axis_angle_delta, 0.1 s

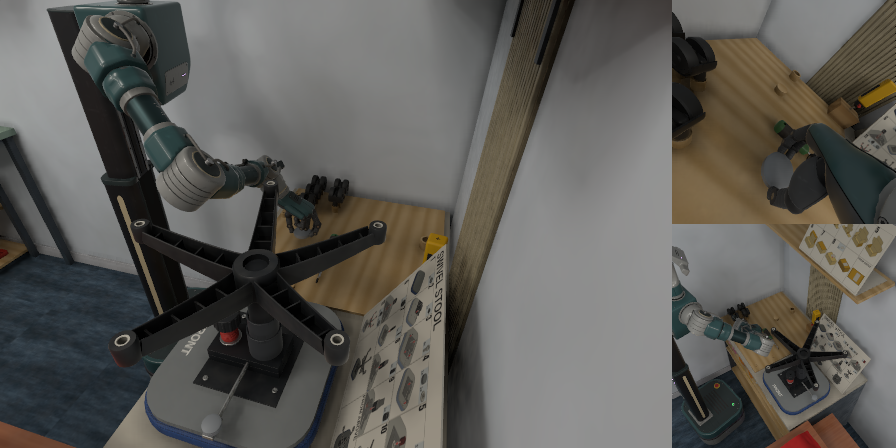R 438 -55 774, 0 0 -100, 100 -10 0, 47, tips 14 14 124, 24 77 125, 7 76 125, -10 39 61, -21 39 55. Base. Camera 592 -955 1429, -5 82 -57, 100 7 2

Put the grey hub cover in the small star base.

position: 1.2 -1.8 4.4; rotation: -0.17 0.90 0.41 0.1; gripper: 3.2; thumb: 0.2 2.4 -0.4; index: -0.1 -1.3 -0.2; middle: 0.0 -1.2 -0.3; ring: 0.0 0.0 -0.1; little: 0.0 0.0 -0.1
base: 0.0 0.0 0.0
